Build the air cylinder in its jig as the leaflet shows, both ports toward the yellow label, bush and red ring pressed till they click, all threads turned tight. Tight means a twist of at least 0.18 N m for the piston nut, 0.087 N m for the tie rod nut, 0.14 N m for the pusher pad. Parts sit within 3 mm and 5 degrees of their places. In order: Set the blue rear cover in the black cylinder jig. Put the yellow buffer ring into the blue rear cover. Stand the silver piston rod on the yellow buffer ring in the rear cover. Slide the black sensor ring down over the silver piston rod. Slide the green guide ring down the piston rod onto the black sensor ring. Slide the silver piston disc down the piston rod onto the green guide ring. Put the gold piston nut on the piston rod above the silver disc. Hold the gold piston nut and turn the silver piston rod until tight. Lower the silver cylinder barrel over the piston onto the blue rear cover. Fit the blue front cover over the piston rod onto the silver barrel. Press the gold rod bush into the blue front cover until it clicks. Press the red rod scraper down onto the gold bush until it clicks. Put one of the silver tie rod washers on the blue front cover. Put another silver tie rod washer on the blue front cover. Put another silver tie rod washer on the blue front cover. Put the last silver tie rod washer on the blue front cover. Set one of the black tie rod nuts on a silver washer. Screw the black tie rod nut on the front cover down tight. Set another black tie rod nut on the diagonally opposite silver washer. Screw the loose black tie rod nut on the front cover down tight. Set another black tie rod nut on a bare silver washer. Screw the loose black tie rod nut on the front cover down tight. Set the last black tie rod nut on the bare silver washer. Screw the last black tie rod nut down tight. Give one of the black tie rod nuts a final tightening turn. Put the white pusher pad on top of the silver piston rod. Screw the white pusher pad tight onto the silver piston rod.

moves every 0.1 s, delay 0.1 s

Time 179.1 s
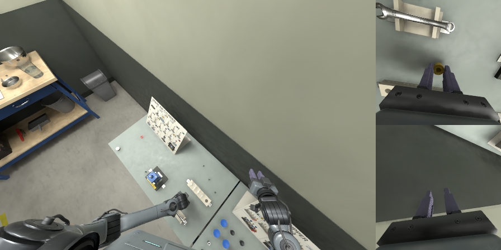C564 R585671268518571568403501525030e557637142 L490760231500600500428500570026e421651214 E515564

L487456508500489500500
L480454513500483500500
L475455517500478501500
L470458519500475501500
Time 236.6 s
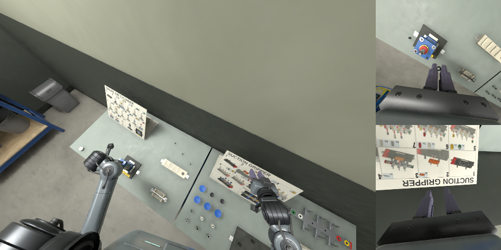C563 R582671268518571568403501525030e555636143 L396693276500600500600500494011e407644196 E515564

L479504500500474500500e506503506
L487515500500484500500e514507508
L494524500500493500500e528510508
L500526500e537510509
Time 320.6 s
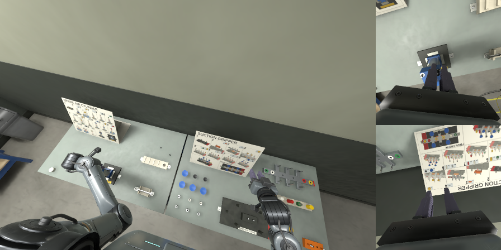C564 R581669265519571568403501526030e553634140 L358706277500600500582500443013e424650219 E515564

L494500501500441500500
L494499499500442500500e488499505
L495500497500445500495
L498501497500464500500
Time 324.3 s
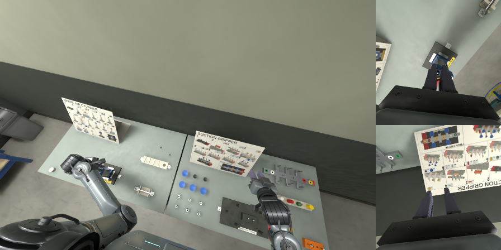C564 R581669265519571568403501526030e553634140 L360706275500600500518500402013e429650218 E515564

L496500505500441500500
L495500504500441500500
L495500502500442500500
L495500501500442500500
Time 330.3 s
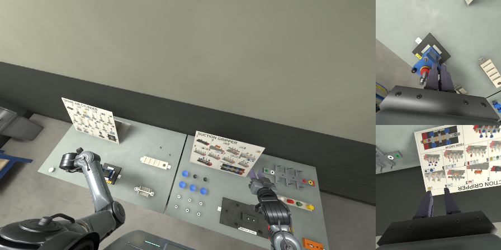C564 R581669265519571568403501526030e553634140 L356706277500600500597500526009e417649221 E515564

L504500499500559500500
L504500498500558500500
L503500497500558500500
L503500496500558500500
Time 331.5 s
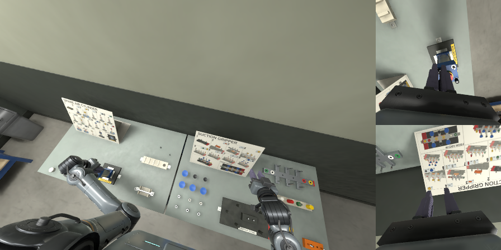C564 R581669265519571568403501526030e553634140 L358706273501600501425501434009e432650220 E515564

L499500499499513500500
hold
hold
hold
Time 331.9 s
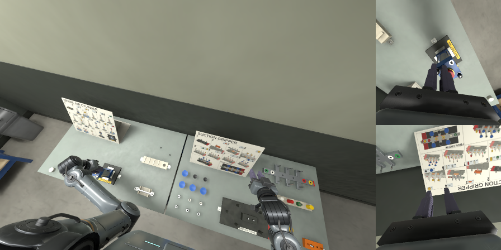C564 R581669265519571568403501526030e553634140 L358706272501600500412500452013e432650221 E515564

L500500500500497500500
L502500500500479500500
L504500501500458501500
L504500503500447501500
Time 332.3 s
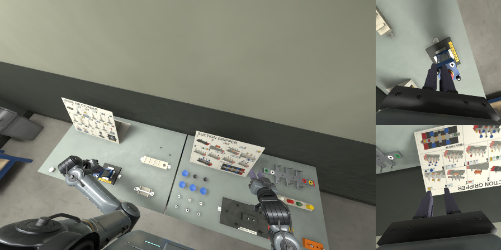C564 R581669265519571568403501526030e553634140 L358706273500600500425500433013e432650220 E515564

L502500504500445500500
L500499505500446500500
L499500505500446500500
L499500505500446500500
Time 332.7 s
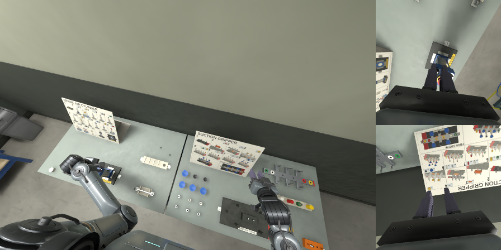C564 R581669265519571568403501526030e553634140 L359706274500600500499500400013e430650218 E515564

L498500504500446500500
L497500502500445500500
L496500501500448500487
L497500500500467500500
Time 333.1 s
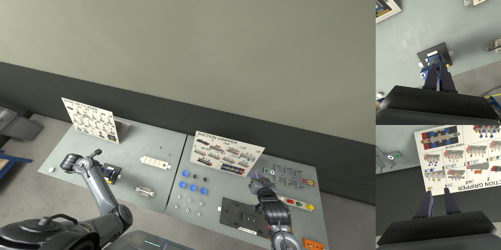C564 R581669265519571568403501526030e553634140 L358706276500600500574500432013e425650218 E515564

L498500500500488500500
hold
hold
hold
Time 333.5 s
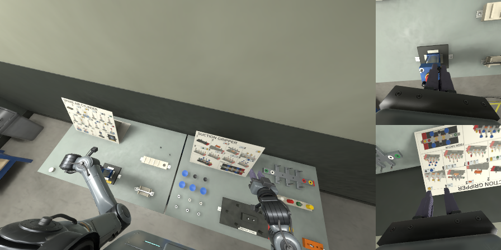C564 R581669265519571568403501526030e553634140 L357706276500600500586500448009e423650219 E515564

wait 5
L500501501
hold
hold
L501501500500514500500
L501501499500527500500
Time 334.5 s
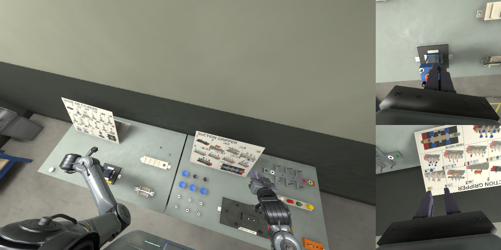C564 R581669265519571568403501526030e553634140 L357706276500600500586500448009e423650219 E515564

L501501499500532500500
L501501499500533500500
L501501499500533500500
L501501499500531500500
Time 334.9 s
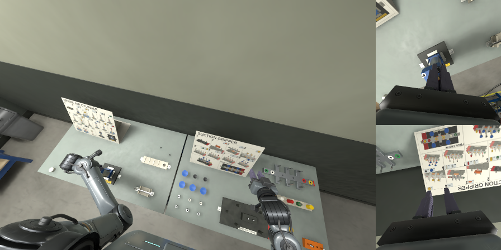C564 R581669265519571568403501526030e553634140 L358706275500600500556500417009e425650218 E515564

L501501499500520500500
hold
hold
L501501499500517500500
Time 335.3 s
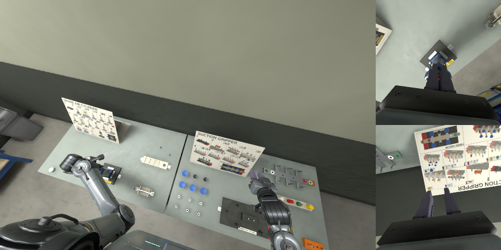C564 R581669265519571568403501526030e553634140 L358706275500600500530500405009e427650218 E515564

L501501498500533500500
L501501498500539500500
L500501498500537499500
L500501498500523499500
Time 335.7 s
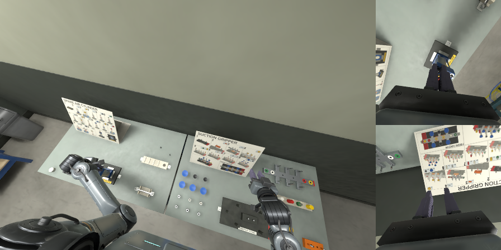C564 R581669265519571568403501526030e553634140 L358706275499600500493500400009e429650218 E515564

L500501499500509500500
hold
hold
L500501499500500500510
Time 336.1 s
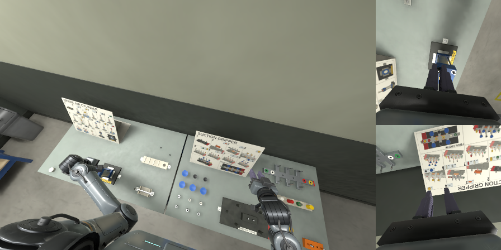C564 R581669265519571568403501526030e553634140 L358706274500600500472500404010e430650219 E515564

L500501499500500500504
L502497500
L504491501
L507486504
L512488508e505500498
L518492510500503500514
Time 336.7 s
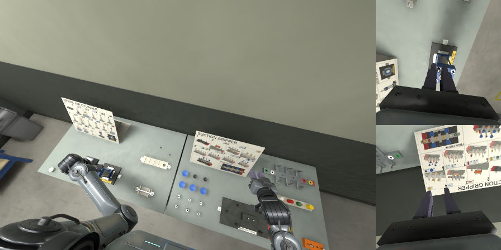C564 R581669265519571568403501526030e553634140 L360702275500600500472500404014e430650218 E515564

L522495512500507500500
L527499516500512500500
L534505520500516500500
L539510523500517499500
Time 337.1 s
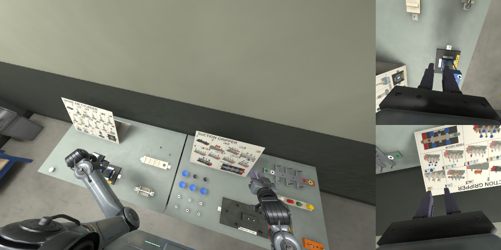C564 R581669265519571568403501526030e553634140 L369700280500600500462500407028e433650215 E515564

L540512523500518499500
L540513523500518500500
L540515523500518500500
L540516523500518499500
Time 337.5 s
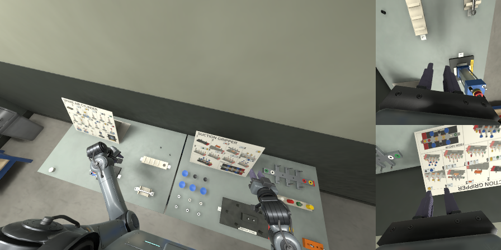C564 R581669265519571568403501526030e553634140 L387705290500600500439500421028e433649212 E515564

L539516524501518499500
L540516524501518500500
L540517523501518500500
L540518523500518500500
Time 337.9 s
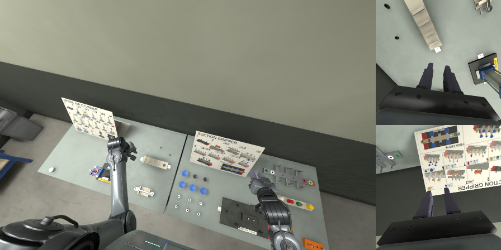C564 R581669265519571568403501526030e553634140 L405712301500600500419500441028e430650214 E515564

L540519524500518499500
L540520524500518499500
L540522523501518500500
L539524523501518500500
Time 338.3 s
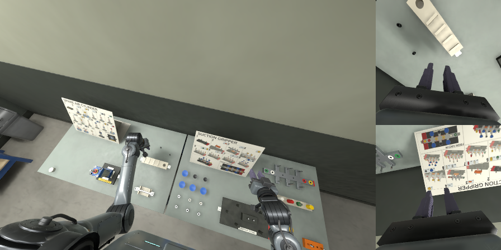C564 R581669265519571568403501526030e553634140 L423721311500600499406500465028e427650222 E515564

L537526522500517499500
L530526518500514499500
L520522511500509500500
L510515505501504500500
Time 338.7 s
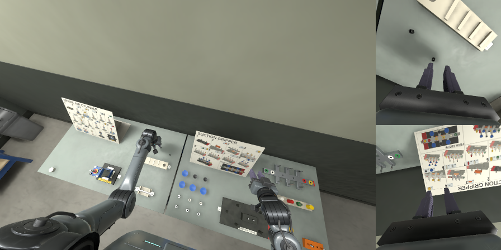C564 R581669265519571568404501526030e553634140 L439732320500600500401500490028e426649235 E515564

L503507502
hold
hold
hold
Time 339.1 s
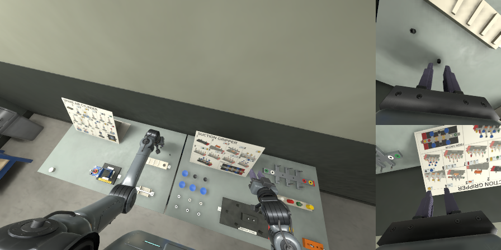C564 R581669265519571568403501526030e553634140 L441737321500600500400500494028e427648238 E515564

L500507500499499500500
L500514500499497500500
L500516501
L500514501
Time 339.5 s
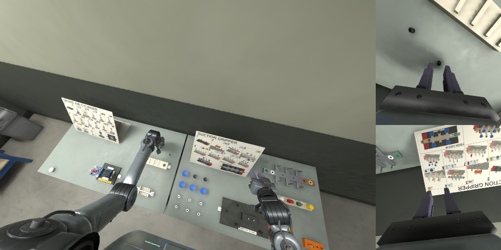C564 R581669265519571568403501526030e553634140 L441741321500600499400500491028e427648240 E515564

L499508500
hold
L500500500
L500500500500500500480
hold
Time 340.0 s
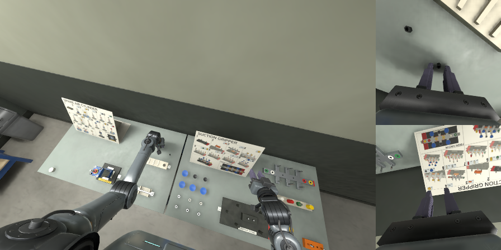C564 R581669265519571568403501526030e553634140 L441744321500600500400500491028e427647242 E515564

hold
hold
hold
hold
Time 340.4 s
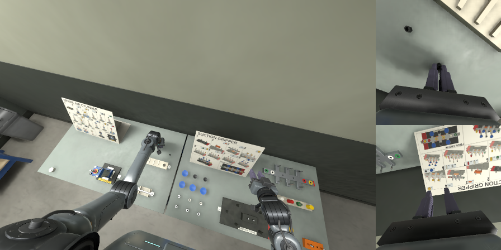C564 R581669265519571568403501526030e553634140 L441743321500600500400500491010e427647242 E515564

hold
L501500500500500500497
hold
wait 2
L498492500500499500500
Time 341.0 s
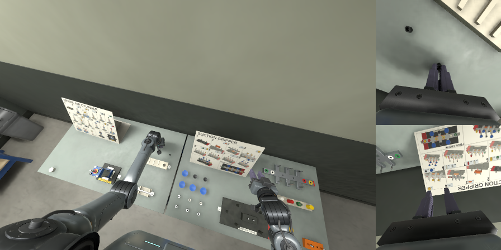C564 R581669265519571568403501526030e553634140 L441743321500600500400500491009e428647242 E515564

L495483498500497500500
L486476493501492500500
L476472488501486500500
L467470484501481500500
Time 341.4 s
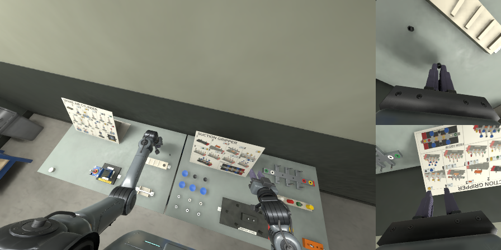C564 R581669265519571568403501526030e553634140 L437735319500600501402500482009e427649236 E515564

L463470483502478501500
L461471482502477501500
L460473482502477501500
L459474482503476502500
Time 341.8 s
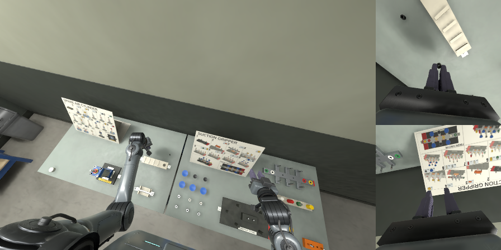C564 R581669265519571568403501526030e553634140 L421722312499600504413501451009e426650223 E515564

L458474481503475503500
L458475480503476504500
L457476481503476505500
L456476481503475505500
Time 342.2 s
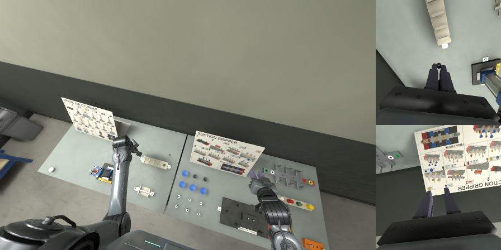C564 R581669265519571568403501526030e553634140 L402710304492599507436501423009e425650213 E515564

L457477481502475505500
L457478480501475504500
L455478479501475504500
L456479479501475505500
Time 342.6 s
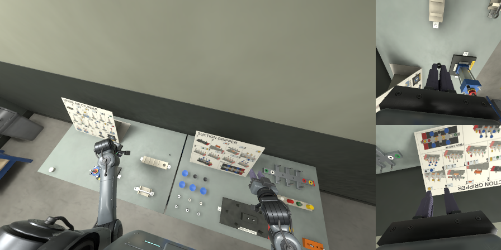C564 R581669265519571568403500526030e553634140 L383700295483598506470500405009e419648207 E515564

L456481479500475505500
L455482478500475504500
L455484478500474502500
L457487478500474498500
